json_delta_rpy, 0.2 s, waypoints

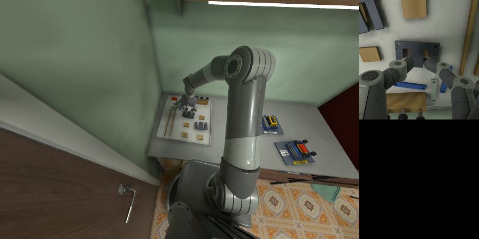R 565 239 74, 0 0 -100, 5 100 0, 17, tips 0 -21 176, 30 124 157, 0 19 178, -30 119 162. Base. Camera 7 173 835, 52 13 -85, 24 -97 0

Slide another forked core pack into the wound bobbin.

{"arm": {"position": {"x": -0.1, "y": -0.5, "z": -23.7}, "grip": 0.12, "thumb": {"thumb_x": 0.0, "thumb_y": -0.4, "thumb_z": 0.1}, "index": {"index_x": 0.0, "index_y": -0.1, "index_z": 0.1}, "middle": {"middle_x": 0.0, "middle_y": 0.3, "middle_z": 0.1}, "ring": {"ring_x": 0.0, "ring_y": 5.5, "ring_z": -5.6}}, "base": {"forward": 0.1, "left": 0.0, "turn_left": 0.0}}
